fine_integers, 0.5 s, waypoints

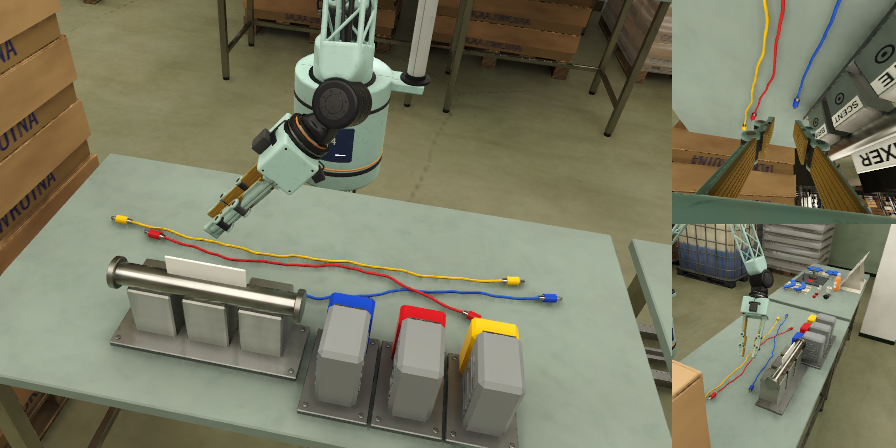R 747 -123 147, 18 -64 -75, 98 20 6, 39. Camera 1548 204 866, -76 -9 -65, -18 98 7
74705,-12281,14660,15936,19179,-5356,3919

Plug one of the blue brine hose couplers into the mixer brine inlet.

79506,-16356,6199,15557,18975,-6463,3918
